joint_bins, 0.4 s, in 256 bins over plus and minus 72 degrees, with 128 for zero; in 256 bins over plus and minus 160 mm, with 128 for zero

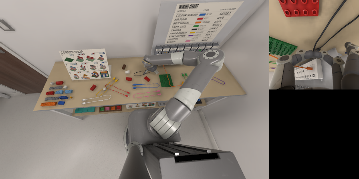R joints 50 69 65 114 -134 82 10, 645 -98 51, 35 -36 -87, 80 60 8, 0, tips 0 -14 158, 30 105 171, 0 5 161, -30 92 178. Torso joints 754. Base. Head -4 62. Camera 4 152 824, 47 -3 -88, -7 -100 0

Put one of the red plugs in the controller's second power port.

131 123 135 131 134 127 120 0 128 127 128 128 121 131 128 130 129 128 131 127 128 128 128 128 128 128
